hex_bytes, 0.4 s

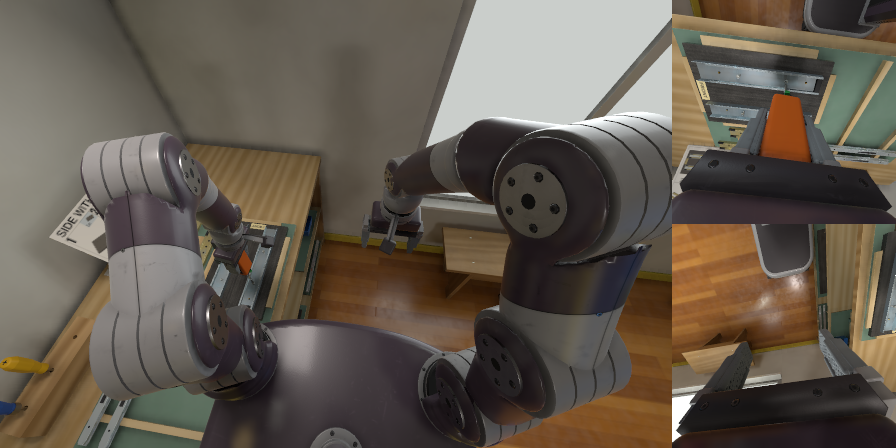R 119 556 320, 0 100 0, -99 0 15, 94. L -269 682 336, -15 99 4, -22 0 -98, 46. Base. Camera 888, 0 83 56, 100 0 0

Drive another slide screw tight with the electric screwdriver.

8008008008008008000007FA80581B80080080091E800800800
